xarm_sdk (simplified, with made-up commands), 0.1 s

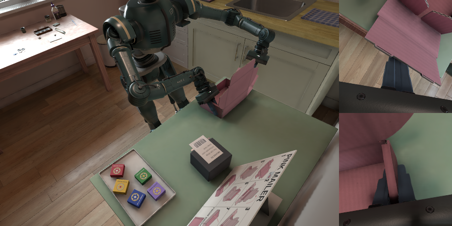R 514 -48 26, 66 -2 -75, -2 -100 1, 9. L 493 273 62, 1 -47 -89, -93 -33 16, 0. Base. Camera 915 -695 783, -53 46 -71, 70 71 -7
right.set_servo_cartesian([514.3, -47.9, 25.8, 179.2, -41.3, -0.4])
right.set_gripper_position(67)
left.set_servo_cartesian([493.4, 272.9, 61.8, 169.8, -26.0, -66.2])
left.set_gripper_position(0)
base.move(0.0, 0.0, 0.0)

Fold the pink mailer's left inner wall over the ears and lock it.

right.set_servo_cartesian([513.9, -47.3, 23.9, 178.4, -41.9, 1.1])
right.set_gripper_position(0)
left.set_servo_cartesian([495.2, 262.0, 69.7, 166.1, -26.0, -56.1])
base.move(0.0, -0.1, 0.0)
